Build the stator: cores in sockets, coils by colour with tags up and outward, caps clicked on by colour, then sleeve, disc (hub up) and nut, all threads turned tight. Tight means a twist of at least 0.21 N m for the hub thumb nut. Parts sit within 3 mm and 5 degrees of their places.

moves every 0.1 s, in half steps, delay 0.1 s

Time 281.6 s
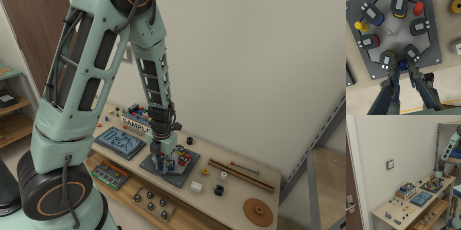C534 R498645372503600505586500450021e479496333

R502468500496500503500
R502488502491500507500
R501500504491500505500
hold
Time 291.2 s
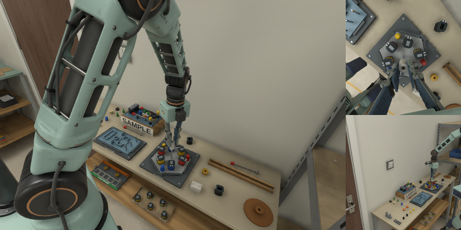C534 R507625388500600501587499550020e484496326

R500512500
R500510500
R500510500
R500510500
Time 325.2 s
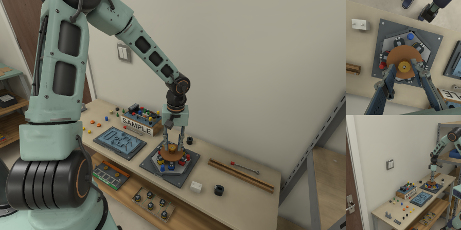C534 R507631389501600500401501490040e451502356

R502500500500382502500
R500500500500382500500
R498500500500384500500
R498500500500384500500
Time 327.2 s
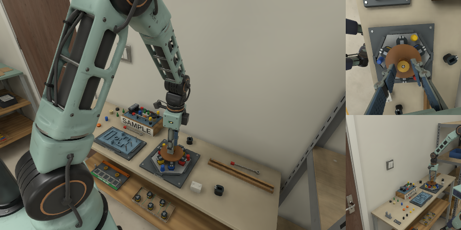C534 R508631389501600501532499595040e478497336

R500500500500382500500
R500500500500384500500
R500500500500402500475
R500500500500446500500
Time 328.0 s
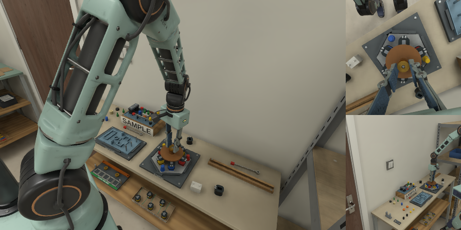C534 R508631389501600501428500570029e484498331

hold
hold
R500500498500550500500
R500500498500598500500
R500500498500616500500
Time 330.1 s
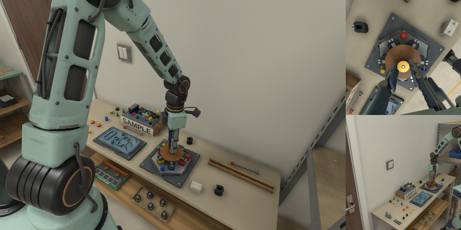C534 R507631389500600501528500404029e464497346

R504498499500616500500e471508524
R504498499500616498500
R504498497498616498500
R504498497500618498500
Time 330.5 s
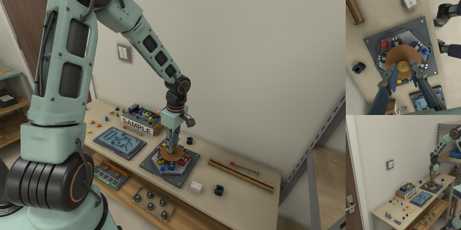C534 R507631389500600501444500417029e458499351

R504498497500616498500
R504498497498616498500
R504498497498618500500
R504498497500618500500
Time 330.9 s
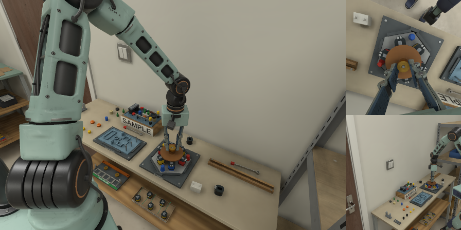C534 R507631389500600501400500490029e452501356

R504498497500618498500
R504498497498616498500
R504498497498608498500e455534536
R504498497498570498500
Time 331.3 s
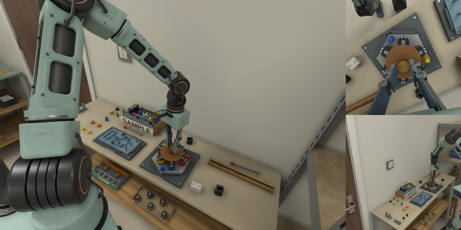C534 R507631389500600501429499570029e445506361

hold
hold
hold
R500500500500500500500
hold
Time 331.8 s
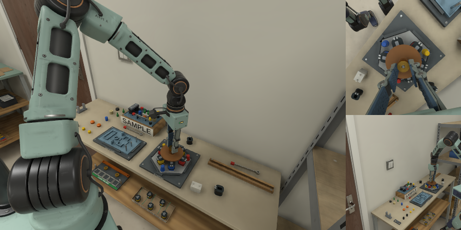C534 R507631389500600501454499589029e441509365

hold
hold
R500500500500498500511
hold
R500500500500500500500
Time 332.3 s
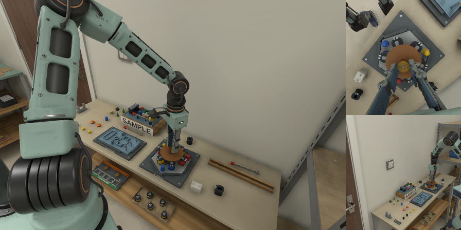C534 R507631389500600501454499589029e441509365

hold
R500500498500482500500
R502500498498436500500
R502498498498398500500
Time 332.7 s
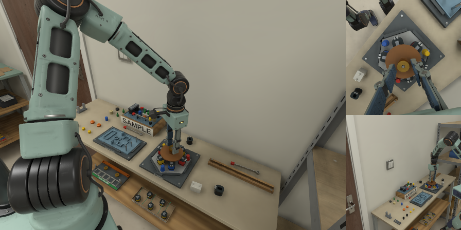C534 R507631389500600501449499586040e441508364

R502498498500386500500
R500500498500382500500
R500500500500384500500
R500500502500382500500
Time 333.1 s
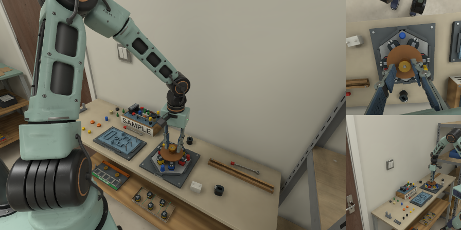C534 R508631388501600501403500523040e448503358

R500500500500384502500
R500500500498382502500
R500500500498382500500
R498500500500382500500e521490481
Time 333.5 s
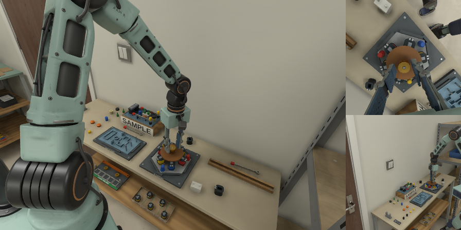C534 R508631388500600500420500439040e456500352

R498500500500384502500
R500500500500384502500
R502500500500384500500
R500500500500384500500
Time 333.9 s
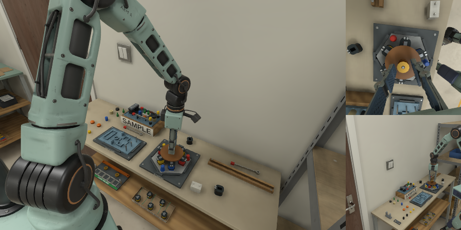C534 R508631389500600500496500400040e461498348

R498500500500384500500
R500500500500384502500
R500500500500384502500
R500500500500384500500
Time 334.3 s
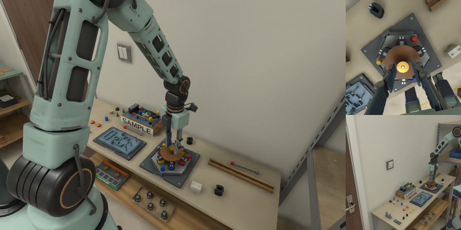C534 R508631388501600501575500434040e467497344

R500500500500384500500
R500500500500384500500
R500500500500382500500e516500488
R498500500500384500500
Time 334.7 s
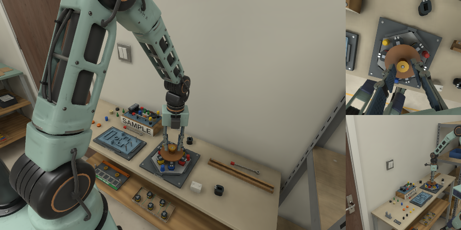C534 R508631389501600501599499515040e472497340

R498500500500384500500
R500500500500384500500
R500500500498384500500
R500500500498384500500
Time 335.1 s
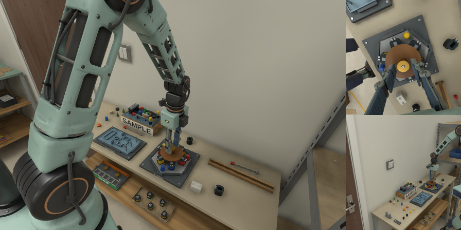C534 R508631388501600501551499586040e476497337

R500500500500384500500
R500500500500384502500
R500500500500384502500
R500500502500402500475
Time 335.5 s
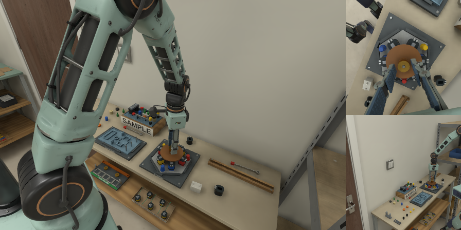C534 R508631388500600500467500594040e481498334

R500500500500448500500
R500500500500484500500
Re494498503
hold
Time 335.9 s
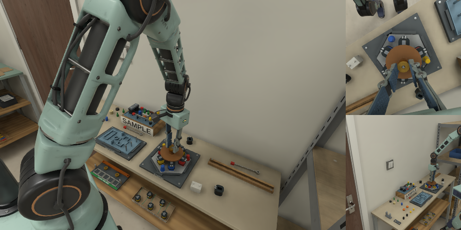C534 R508631389500600500428500570029e484498332

hold
hold
hold
R500500498500550500500
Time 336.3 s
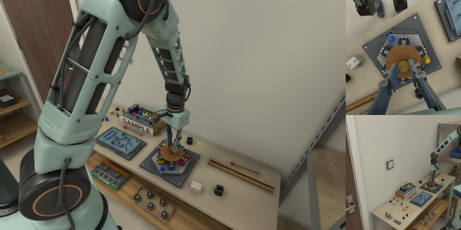C534 R508631389500600501428500570027e483498332

R500500498500598500500
R500500498500616500500
R500500500500618500500
R500500500500616500500
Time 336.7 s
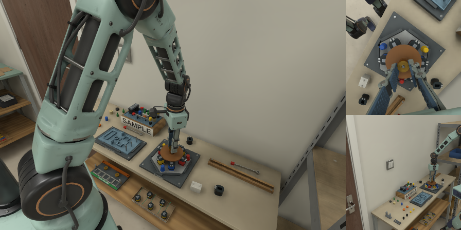C534 R508631389500600501478499598027e480497334

R500500500500616500500
R500500500500618500500
R500500500500618498500
R502500500500616498500
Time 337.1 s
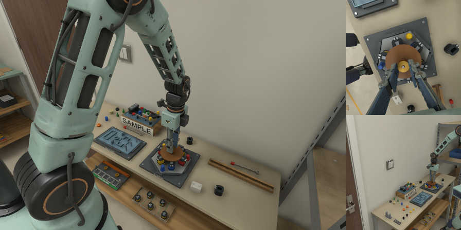C534 R508631389500600501552499585027e476497337

R502500500500610500500
R502500500500586500500
R502500500500556500500
R502500500500540500500
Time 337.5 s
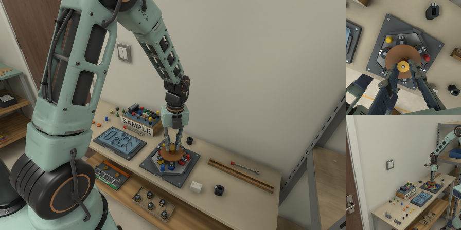C534 R507631389501600501599499513027e471497340

R502500500500538500500
R502500500500538500500e487500510
R502500500500544500500
R502500500500572500500
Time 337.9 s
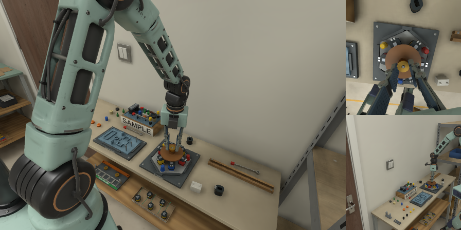C534 R507631389500600501599500483027e469497342

R502500500500600498500
R502500498500614498500
R504500499500616500500
R504500499500616500500
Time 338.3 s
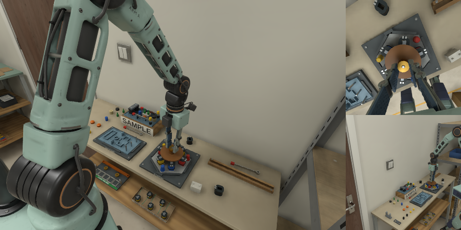C534 R507631389500600501566500425027e465497345

R504500499500616498500
R504500499500618498500
R504500499500618498500
R504500499500616498500
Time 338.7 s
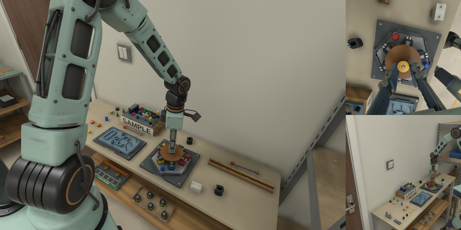C534 R507631389500600501484501401027e461498349

R504500499500618498500
R504500497500618498500e464514528
R504500497500618498500
R504498497498616498500
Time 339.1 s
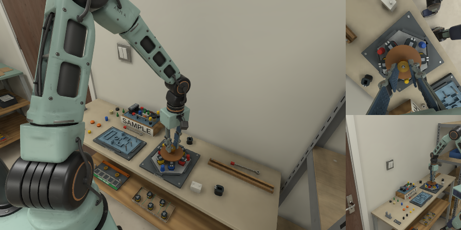C534 R507631389500600501420500440027e455500353

R504498497498616498500
R504498497498618498500
R500500500500496500500
hold
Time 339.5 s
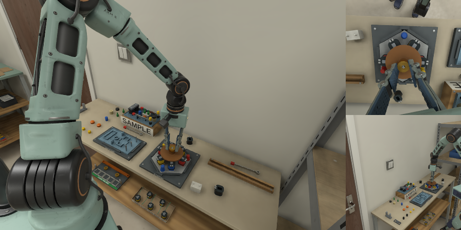C534 R507632389500600501403500522027e447504359

hold
hold
hold
R500500498500514500500
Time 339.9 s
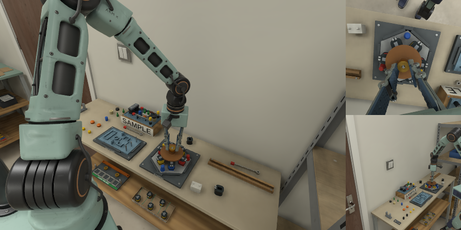C534 R507632389500600501400500510027e450503357

R500500500500526500500
R500500500500522500500
hold
hold
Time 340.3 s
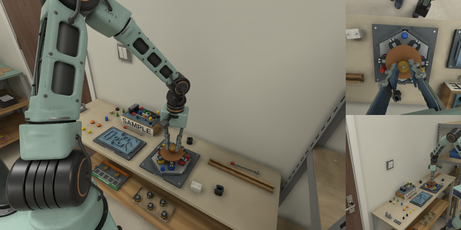C534 R507632389500600501402500520027e449503358

R500500500500504500514
hold
hold
hold
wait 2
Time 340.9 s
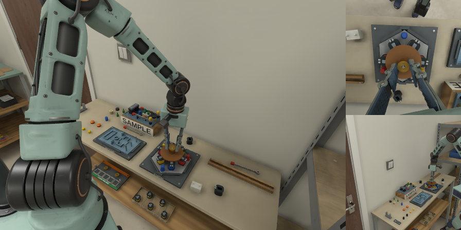C534 R507632389500600501402500522033e449503358

hold
hold
R500488500
R500474500
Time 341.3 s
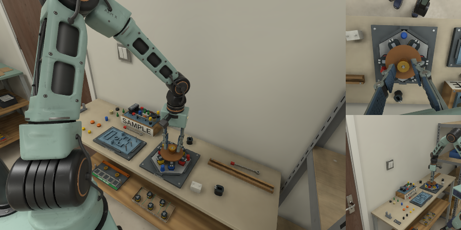C534 R507631389500600501403500523041e448503358

R500452500
R498436498500500500529
R495424491
R488422480500500500540
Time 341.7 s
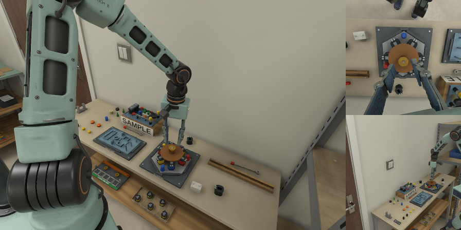C534 R507620388500600501403500523045e446499352

R478426465500500500540
R472434454
R470452452
R473470458498498502500
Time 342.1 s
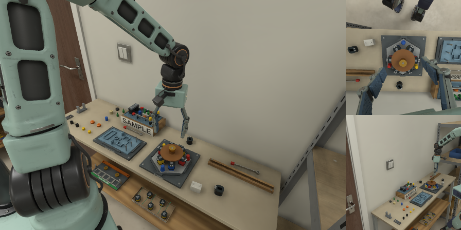C534 R502604380501600502403500523090e444491333

R483486476
hold
hold
R500500500
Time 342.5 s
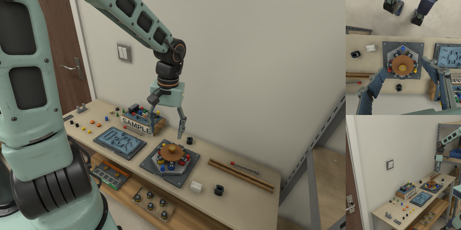C534 R500602376500600501403500522090e448487319

hold
hold
hold
hold
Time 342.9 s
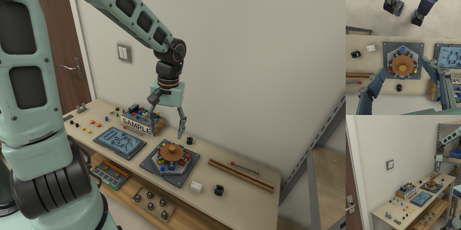C534 R500601376500600501403500522090e448487320

hold
hold
hold
hold
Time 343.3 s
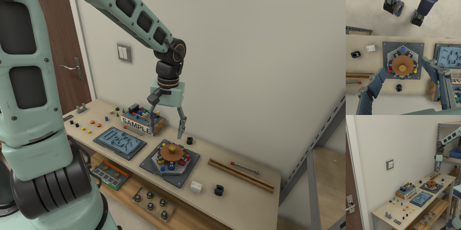C534 R500601376500600501403500522090e448487320

hold
hold
hold
hold
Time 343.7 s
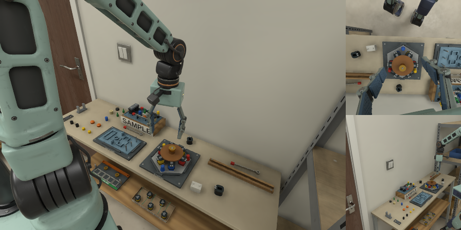C534 R500601376500600501403500522090e448487320

done
